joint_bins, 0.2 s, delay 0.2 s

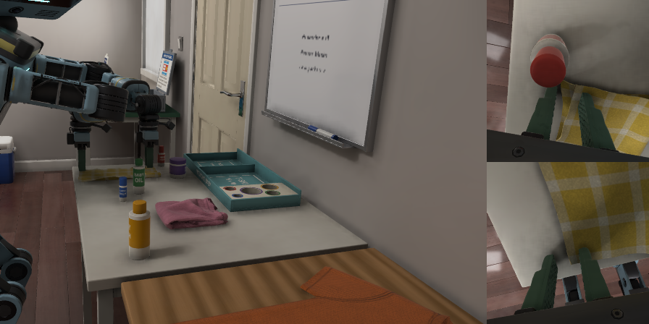R joints 107 -7 -102 101 79 -86 106, 311 97 798, -1 -7 -100, 6 -100 7, 26. L joints 109 28 -97 89 -96 74 -114, 535 109 799, 1 -8 -100, 5 -100 8, 26. Torso joints 393. Base. Camera 328 -1443 1248, 33 91 -26, 94 -32 7

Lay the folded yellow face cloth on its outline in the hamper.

127 130 129 130 126 131 128 61 129 128 126 130 126 130 131 61 128 128 128 128
